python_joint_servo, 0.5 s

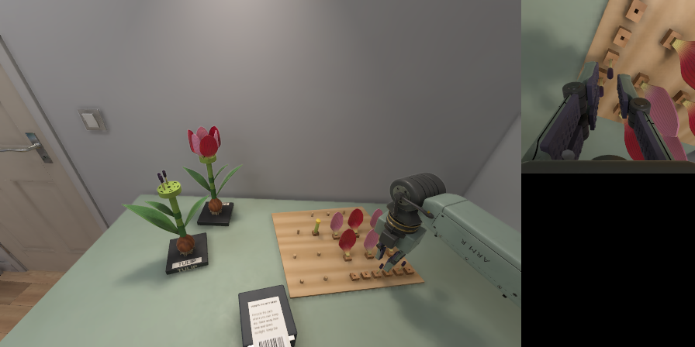R joints 83 98 -82 110 -87 93 72, 658 -235 105, 9 -9 -99, 71 71 0, 19. Torso joints 618. Base. Head 14 31. Camera 243 22 591, 83 21 -52, 24 -97 0
arm.servo_j([1.450, 1.714, -1.431, 1.919, -1.512, 1.615, 1.265])
arm.gripper.move(0.019)
torso.move(0.618)
base.move(0.000, 0.000, 0.000)
head.move(0.244, 0.549)

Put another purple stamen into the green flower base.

arm.servo_j([1.446, 1.659, -1.476, 1.933, -1.580, 1.583, 1.277])
torso.move(0.621)
head.move(0.242, 0.549)
